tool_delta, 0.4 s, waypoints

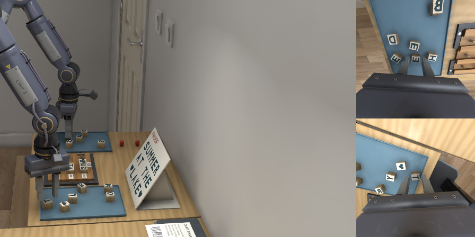R -309 747 1329, 0 100 0, -82 0 -58, 33. L -339 754 1800, 0 100 0, 6 0 -100, 33. Base. Camera 796, 3 35 94, 100 -8 0

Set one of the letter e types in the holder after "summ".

R500500500500500500500 L500500515500500500467 B500500500
